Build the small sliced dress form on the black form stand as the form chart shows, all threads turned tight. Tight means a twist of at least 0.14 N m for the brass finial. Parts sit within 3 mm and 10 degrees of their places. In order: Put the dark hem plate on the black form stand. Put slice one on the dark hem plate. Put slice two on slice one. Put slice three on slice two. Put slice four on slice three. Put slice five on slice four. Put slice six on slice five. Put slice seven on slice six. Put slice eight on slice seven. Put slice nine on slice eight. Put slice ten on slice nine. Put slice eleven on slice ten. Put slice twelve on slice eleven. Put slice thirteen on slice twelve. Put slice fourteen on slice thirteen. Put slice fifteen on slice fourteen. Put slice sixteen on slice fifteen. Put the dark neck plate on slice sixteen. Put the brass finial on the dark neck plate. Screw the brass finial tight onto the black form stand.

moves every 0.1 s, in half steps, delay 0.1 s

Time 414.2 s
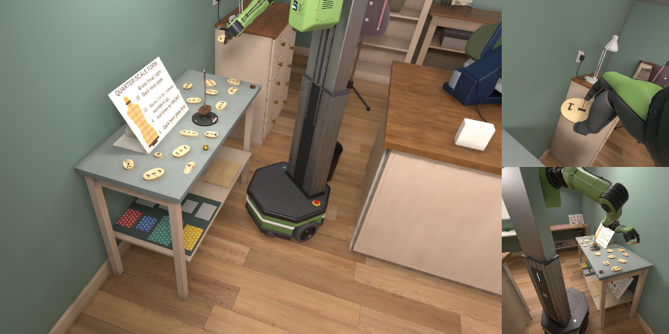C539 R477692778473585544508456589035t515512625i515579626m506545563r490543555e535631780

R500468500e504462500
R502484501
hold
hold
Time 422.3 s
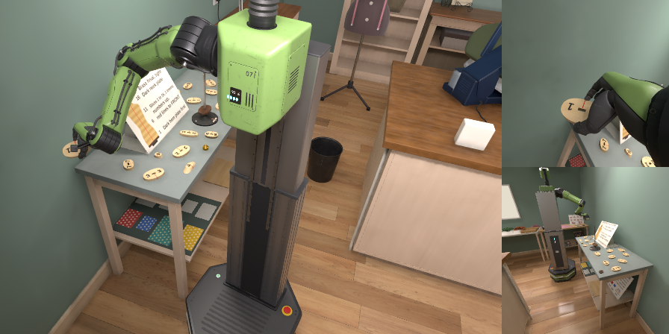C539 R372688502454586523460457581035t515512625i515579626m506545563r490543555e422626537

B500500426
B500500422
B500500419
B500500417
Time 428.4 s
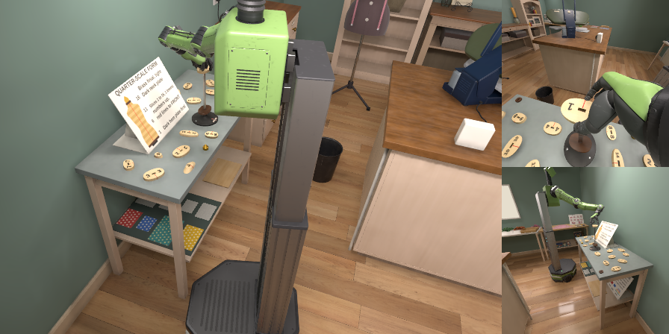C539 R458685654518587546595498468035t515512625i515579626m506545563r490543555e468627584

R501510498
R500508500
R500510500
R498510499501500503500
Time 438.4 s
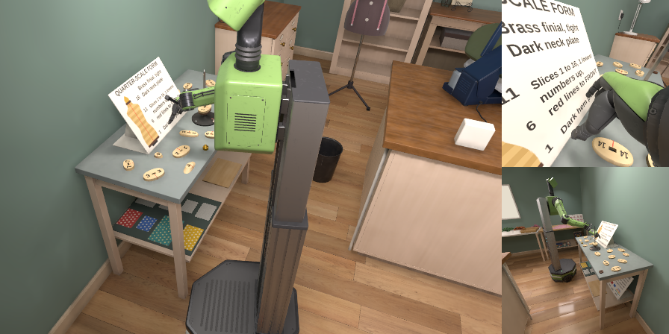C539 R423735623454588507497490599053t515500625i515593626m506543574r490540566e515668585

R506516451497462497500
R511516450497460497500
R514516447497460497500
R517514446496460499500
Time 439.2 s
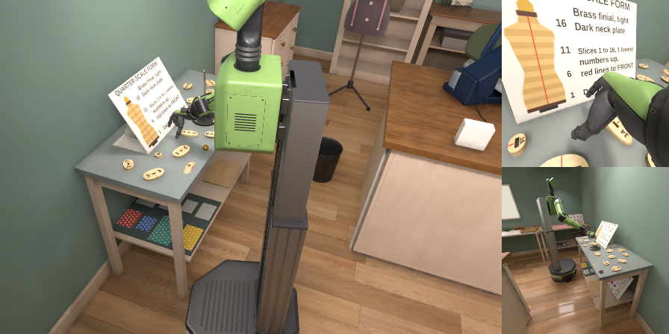C539 R429741601461590479443494582053t515500625i515593626m506543574r490540566e524660588

R531504441494462500500
R535502443494460500500
R534500445494462500500
R530500456494470500500
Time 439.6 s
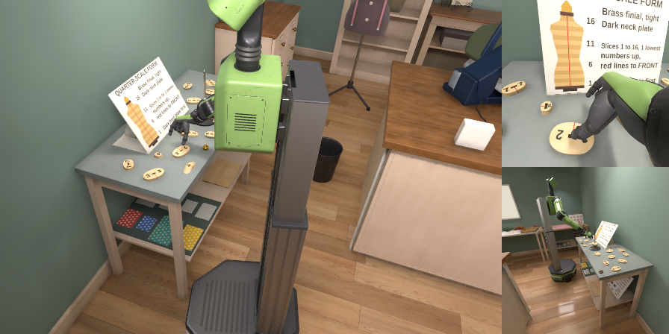C539 R436742588469589466423497564053t515500625i515593626m506543574r490540566e527654590

R522498470496480500500
R512500485497490501500
hold
R500498500500500500500
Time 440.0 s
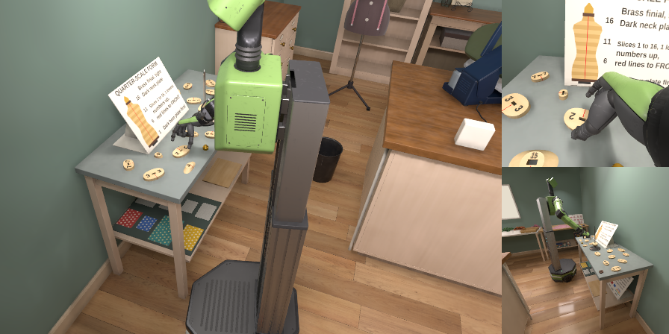C539 R440742583473587460415499553053t515500625i515593626m506543574r490540566e528652590

hold
hold
R502500501
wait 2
R500500500500502500500
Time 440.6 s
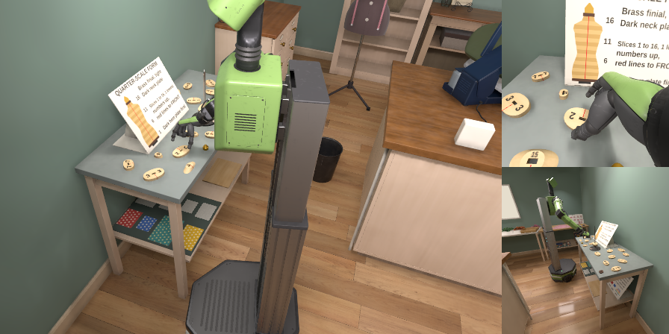C539 R440742583473587460415499553053t515500625i515593626m506543574r490540566e528652591

hold
R500500500
hold
R500510500e500510500
R500526500e500528500
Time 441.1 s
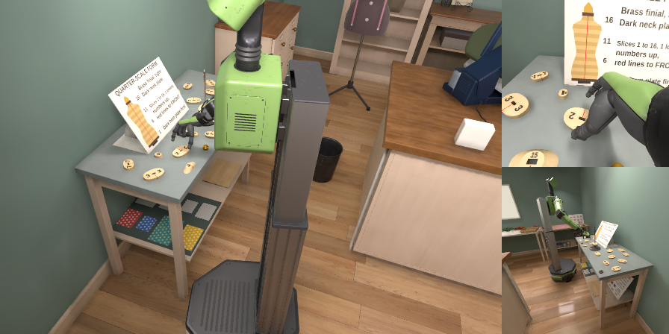C539 R440743583473587460416499554053t515500625i515593626m506543574r490540566e528653591

R500542500e501542498
R498546499e500546500
R498538499e497538501
R498520499e497520501
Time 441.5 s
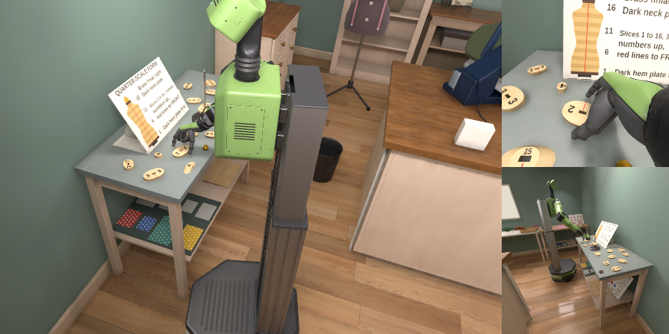C539 R440751583473587460416499554053t515500625i515593626m506543574r490540566e528661591

hold
hold
hold
hold
R500502500t500501500
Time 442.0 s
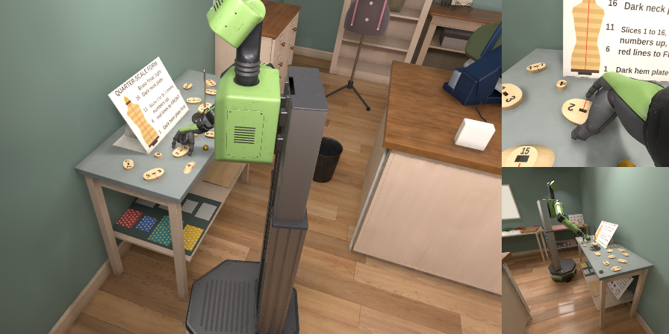C539 R440752583473587460416499554053t515500625i515593626m506543574r490540566e528662591

Rt500509500i500492500
Rt500511500i500490500
Rt500511500i500490500
Rt500510500i500490500
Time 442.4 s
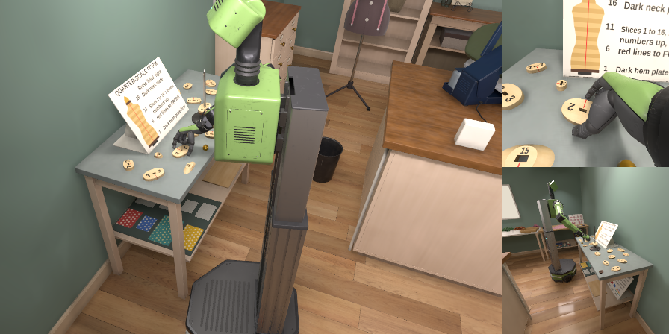C539 R440752583473587460416499554040t515509625i515585626m506543574r490540566e528662590

Rt500510500i500489500
Rt500499500i500500499
Rt500504499i500497499m500500499r500500499
Rt500509499i501492499m500500497r500500497
Rt500511499i501490499
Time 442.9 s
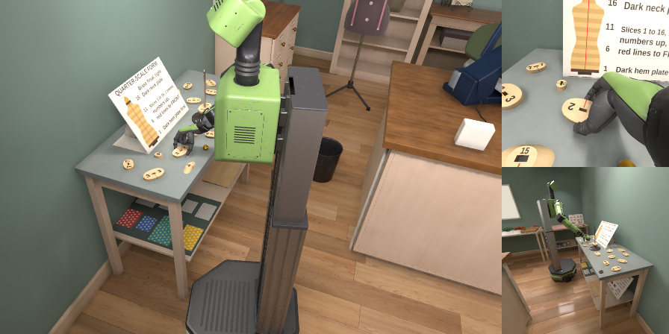C539 R440752583473587460416499554035t515512624i515581625m506544574r490540566e528662590

Rt500512499i501487499m500500497r500500497
R500498500t500513499m500500497r500500497
R499488502498496495500m500500497r500500497
R497474501495494492500m500500497r500500497
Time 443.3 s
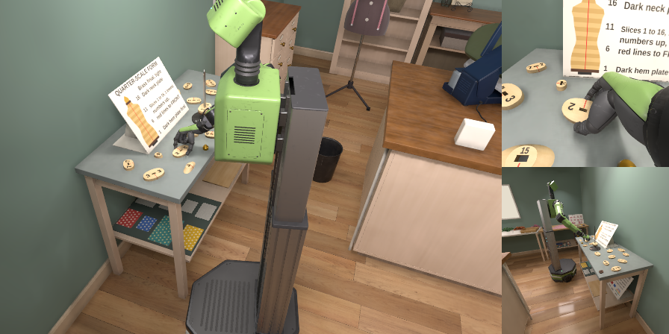C539 R440752583473587460416499554034t515513624i515580625m506544569r490540561e527660592

R490466503494498487500
R483464504494506487500m500500497r500501497
R473472509498518493500
R467480517503530499500m500500497
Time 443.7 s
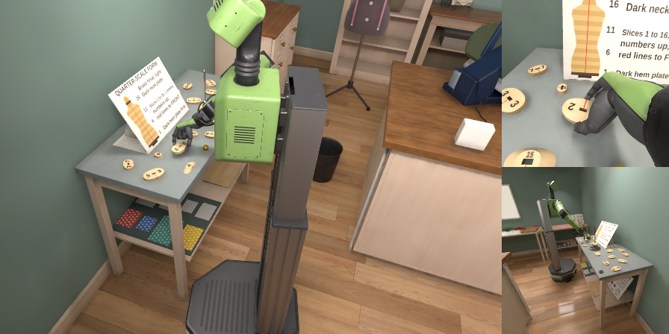C539 R437745584480588456417508555034t515513624i515580625m506544566r490541558e518649598

R466484526505536504500m500501498r500501499
R471486530507536505500
R472486532507536505500
R475486536507536505500m500501499r499501499
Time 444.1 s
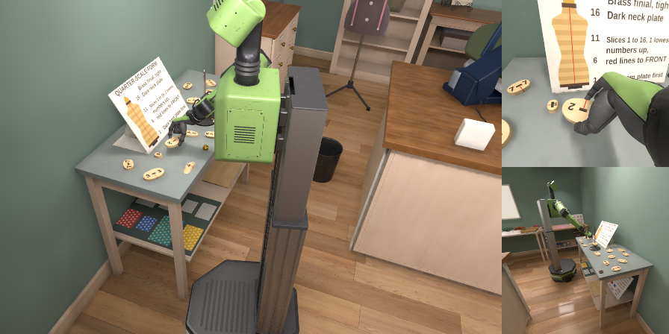C539 R431742590468589466433504574035t515513624i515580625m506545564r490542557e518652597

R479486537507536505500
R483486538509538505500
R487486540507538505500
R490484541507536505500
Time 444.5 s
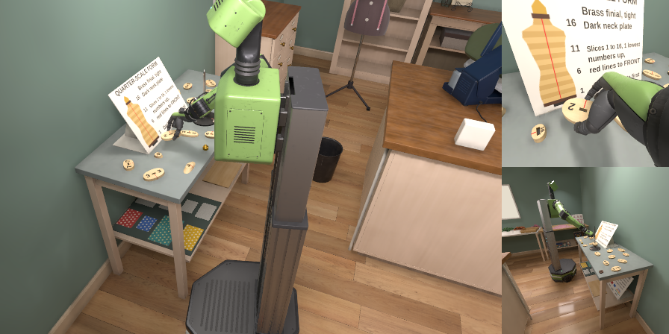C539 R426739598458589481455498589035t515513624i515580625m506545563r489543556e519658595

R492484542507536505500
R495486541507538505500
R499486540507538505500
R503486542507536505500
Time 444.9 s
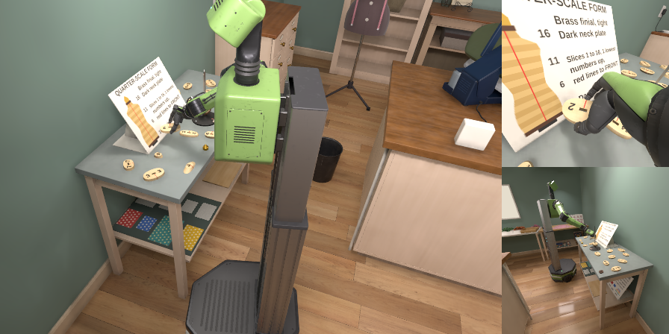C539 R425736607452587496480493598035t515513624i515580625m506545563r489543556e519663592

R506486541506536502500
R510488540506538502500
R513488537506538502500
R515488538506538502500
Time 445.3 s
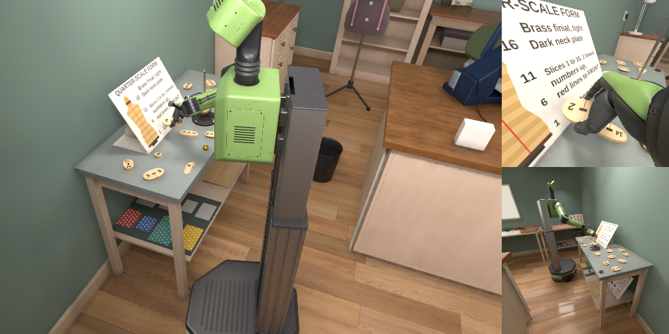C539 R427734616451586513506489599035t515513624i515580625m506545563r489543556e517669590

R518490537506538502500
R519492533504536500500
R523494530504536500500
R523492528504536500500
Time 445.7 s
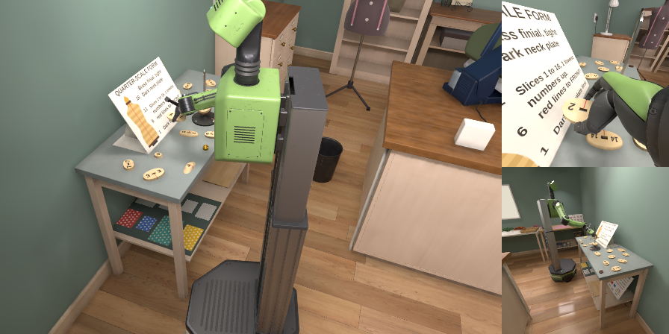C539 R430732624456585527532486594035t515513624i515580625m506545563r489543556e514674588

R521494523503532499500
R516496515503522499500
R510498506501512498500
R506498502
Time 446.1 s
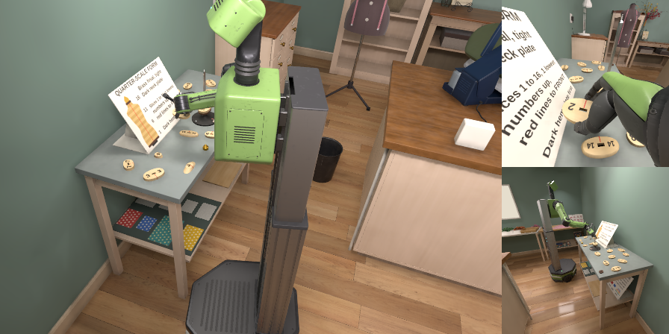C539 R435731629463585537549485586035t515513624i515580625m506545563r489543556e511676586

hold
hold
hold
R500492500
R500480500e500482500
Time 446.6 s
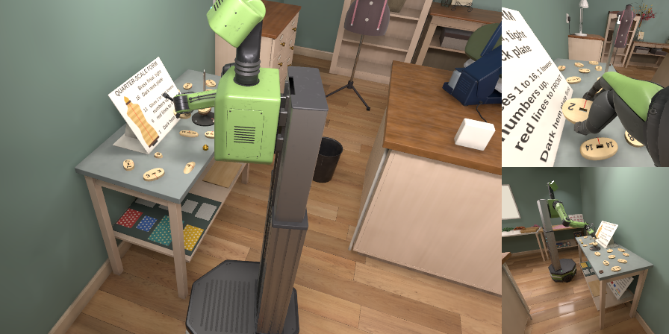C539 R435731629463585537550484585035t515513624i515580625m506545563r489543556e511676586

R500466500500500500500e500468500
R500454500e500456500
R501446498e501452503
R501442498e500448504
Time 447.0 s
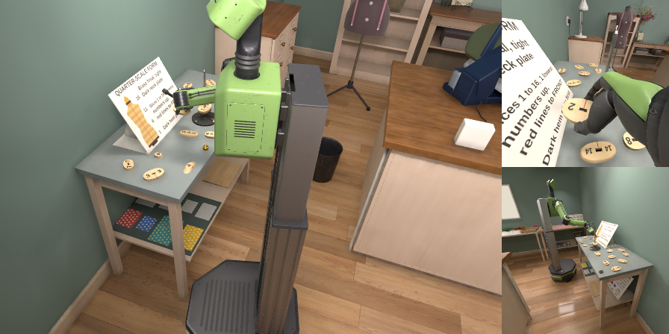C539 R435724629464585538550484585035t515513624i515580625m506545563r489543556e511668586

R502446501e501450503
R502448501e499452502
R500452500e500454500
R500452500e500454500
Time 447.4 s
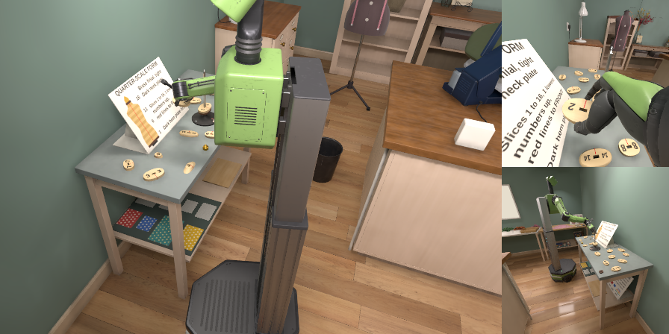C539 R435713629464585538550483585035t515513624i515580625m506545563r489543556e511658587

R500450500e500452500
R502450501e500452500
R502452501e500452500
R502452501e500454500
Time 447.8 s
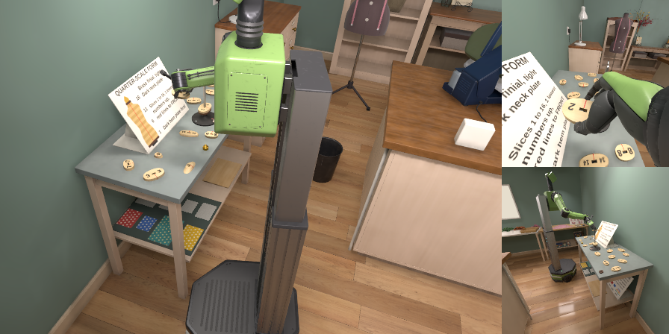C539 R435703629464585538550483585035t515513624i515580625m506545563r489543556e511648587

R501454498e500454500
R501462498e501458498
R500474500t502512499e501470496
hold
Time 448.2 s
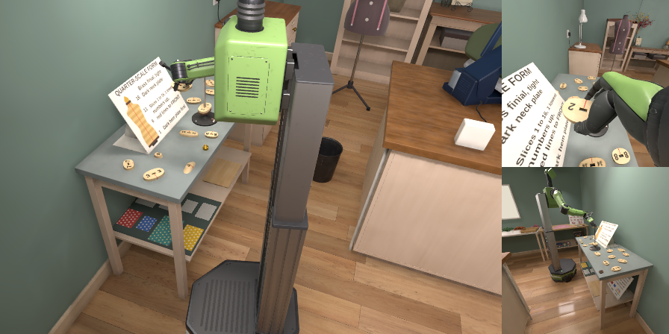C539 R435694629464585538550484585035t515513624i515580625m506545563r489543556e511639586

hold
hold
R501492513502508501500
R504482527504518500500
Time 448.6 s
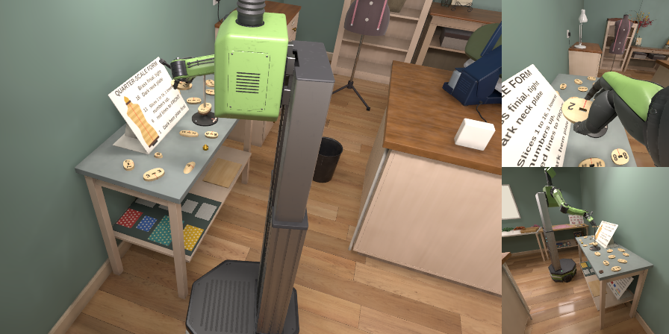C539 R435694629464585538551484585035t516512625i515580625m506545563r489543556e511639586

R507476542506530500500
R510474547506536502500
R513472550506538502500
R516472547504538501500
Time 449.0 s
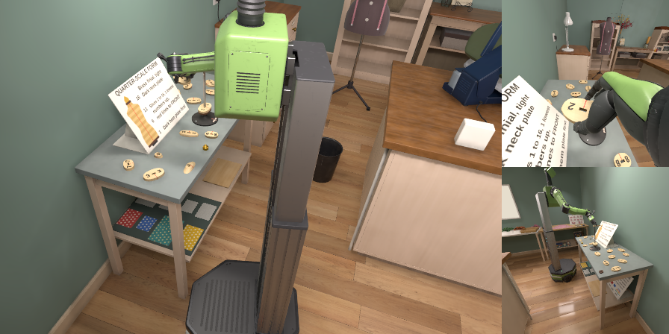C539 R437689638472583548568482571035t516512625i515580625m506545563r489543556e504640586

R519472544504538501500
R522474538503538503500t500513499
R521476534500538504500
R521480530500538504500
